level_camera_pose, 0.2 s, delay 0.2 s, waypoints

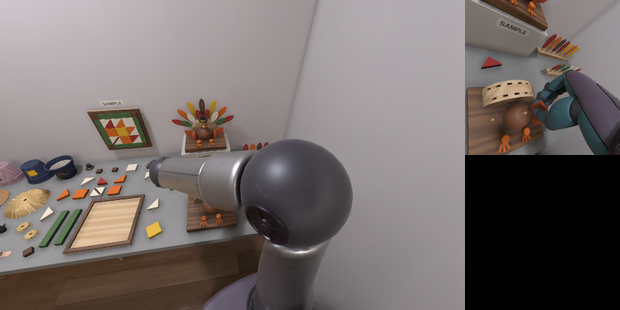R -102 513 415, 11 99 2, 50 -7 87, 1, tips 15 38 124, 24 54 125, 6 54 125, -10 42 56, -22 42 51. Base. Head -20 40. Camera 681, 0 64 77, 100 0 0
R474628354511599502550493587001t500500500i500500500m500500500r500500500l500500500 B500500500 E500500

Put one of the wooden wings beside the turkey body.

R459631351513599506516492598000t502511497i499495498m499495497r501499500l501499500 B500501500 E501500
